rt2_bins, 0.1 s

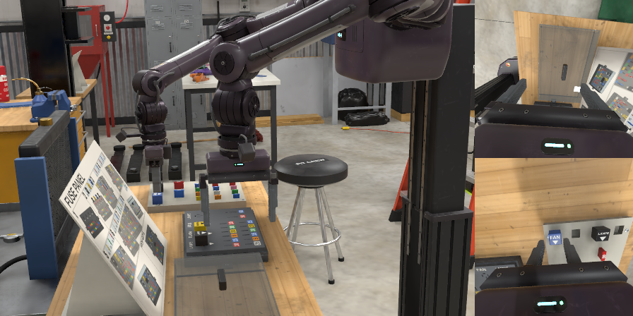R 580 -276 52, -1 0 -100, -12 -99 0, 38. L 475 314 163, 0 0 -100, 99 -12 0, 110. Base. Camera 697 1354 565, -20 -94 -26, -98 22 -3

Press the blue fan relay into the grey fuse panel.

0 128 128 128 128 128 128 167 128 128 128 128 128 128 0 128 128 128
